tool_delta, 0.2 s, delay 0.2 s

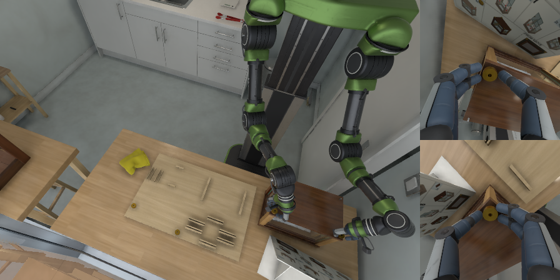R 352 969 274, 0 100 0, -46 0 89, 24, tips 0 -21 145, 12 19 145, -12 21 146. L 625 968 175, 0 100 0, -100 0 6, 29, tips 0 23 145, 12 -22 146, -12 -22 146. Base. Camera 2038, 5 83 55, 100 -6 0

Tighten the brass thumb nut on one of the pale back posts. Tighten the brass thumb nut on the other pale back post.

R500500500500500394505t500498501i500504501m500502501 L499501500501500393501t500500500i500500501m500500500 B500500500
